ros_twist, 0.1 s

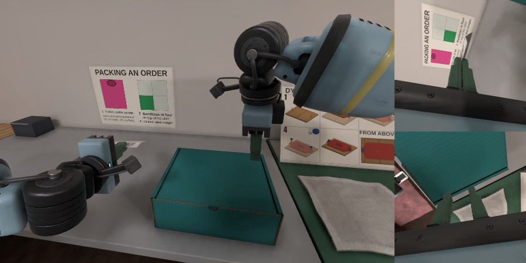R 595 -131 193, 16 -14 -98, 93 -32 20, 30. L 653 197 167, 99 -3 -13, -13 0 -99, 0. Base. Head 0 24. Camera 251 0 390, 91 0 -41, 0 -100 0

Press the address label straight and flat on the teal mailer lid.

right_twist: {linear: {x: 0.037, y: 0.036, z: -0.001}, angular: {x: 0.15, y: -0.11, z: -0.61}}
right_gripper: {position: 0.030}
left_twist: {linear: {x: -0.040, y: -0.155, z: 0.006}, angular: {x: 0.00, y: 0.04, z: -0.15}}
left_gripper: {position: 0.000}
cmd_vel: {linear: {x: 0.000, y: 0.000}, angular: {z: 0.00}}
head: {pan: 0.00, tilt: 0.00}
